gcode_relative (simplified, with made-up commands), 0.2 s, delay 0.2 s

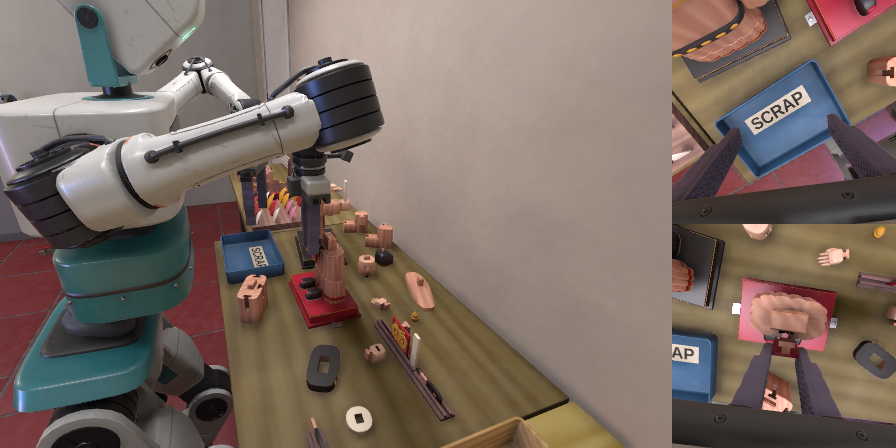R 383 -10 155, 0 0 -100, 2 -100 0, 30. L 297 218 157, 0 0 -100, -39 -92 0, 110. Base. Camera 199 -684 518, 31 86 -41, 94 -33 1

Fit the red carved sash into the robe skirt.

T1 G91 G1 X3.3 Y0.5 Z-3.7 A0.0 B0.0 C0.0 S0.3
